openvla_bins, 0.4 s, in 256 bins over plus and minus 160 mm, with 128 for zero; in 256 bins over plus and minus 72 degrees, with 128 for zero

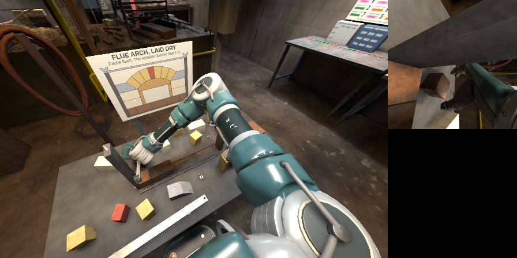R -289 137 672, 3 20 98, -100 -4 3, 82, tips 15 -2 125, 24 95 126, 7 95 126, -10 40 66, -21 39 59. Base. Camera 684, 0 -66 -75

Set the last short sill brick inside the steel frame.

127 137 138 128 128 128 200 128 131 128 128 125 128 128 124 128 128 128 128 128 128 128 128 128 128
